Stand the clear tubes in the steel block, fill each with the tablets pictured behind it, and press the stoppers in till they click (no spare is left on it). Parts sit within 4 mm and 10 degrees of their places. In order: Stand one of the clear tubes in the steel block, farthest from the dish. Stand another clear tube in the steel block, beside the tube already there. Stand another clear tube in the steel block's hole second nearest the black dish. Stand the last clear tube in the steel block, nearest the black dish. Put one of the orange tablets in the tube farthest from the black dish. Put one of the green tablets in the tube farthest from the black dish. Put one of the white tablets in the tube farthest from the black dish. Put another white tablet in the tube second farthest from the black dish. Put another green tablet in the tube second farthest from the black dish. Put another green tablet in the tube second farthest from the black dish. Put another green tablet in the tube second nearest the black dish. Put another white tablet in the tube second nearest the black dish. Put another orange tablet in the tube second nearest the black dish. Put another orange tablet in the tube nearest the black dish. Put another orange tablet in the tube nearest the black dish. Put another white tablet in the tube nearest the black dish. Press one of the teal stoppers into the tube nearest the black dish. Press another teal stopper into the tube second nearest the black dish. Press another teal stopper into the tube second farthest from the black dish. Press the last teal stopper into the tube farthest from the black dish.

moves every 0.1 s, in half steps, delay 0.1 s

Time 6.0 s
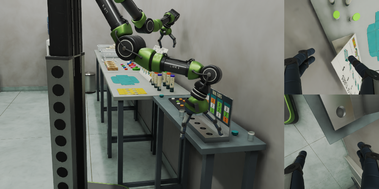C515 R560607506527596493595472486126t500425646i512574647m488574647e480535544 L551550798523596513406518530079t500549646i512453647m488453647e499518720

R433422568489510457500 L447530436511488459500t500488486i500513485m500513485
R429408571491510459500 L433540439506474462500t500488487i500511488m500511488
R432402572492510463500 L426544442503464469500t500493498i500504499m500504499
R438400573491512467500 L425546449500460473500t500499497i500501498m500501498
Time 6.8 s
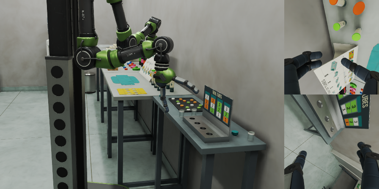C515 R541577530561575475573434480126t500425646i512574647m488574647e437544562 L531563781547582533413549503033t500525629i512474631m488474631e474540693

R441402537494500464500 L441540447496456482500t500506500i500496500m500496500
R445414518496492464500 L447538444496458482500
R452432506499488469500 L454534440495458485500t500501500
R467452499501488477500 L463532434494458483500
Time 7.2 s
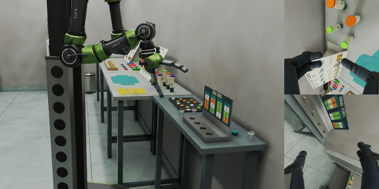C515 R532561536574561473559421483126t500425646i512574647m488574647e420541566 L522570772545578544421558480043t500531629i512470631m488470631e465543681

R479470496501492484500 L473530430493456485500
R489484498 L480528425493456485500
R494494499499498496500 L487526421491456486500
R498498498 L492524418491458486500
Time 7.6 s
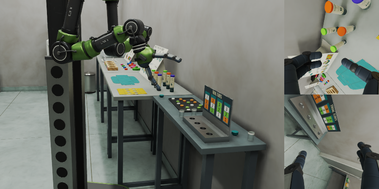C515 R529555536581554476552416485126t500425646i512574647m488574647e414539568 L517575761540576552434563459043t500531630i512470631m488470631e458544670

L496524417489458486500
L497522419487458486500
L498522423485456487500
L496522427483456487500
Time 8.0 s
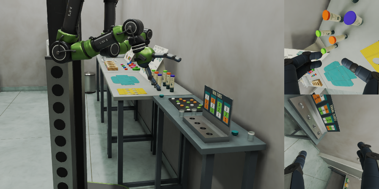C515 R529555536581554477552416485126t500425646i512574647m488574647e414539568 L517579747532576556452564440043t500531630i512470631m488470631e451544662

L496522433483458489500
L495522438481458490500
L494522442482458492500
L494522444480458492500
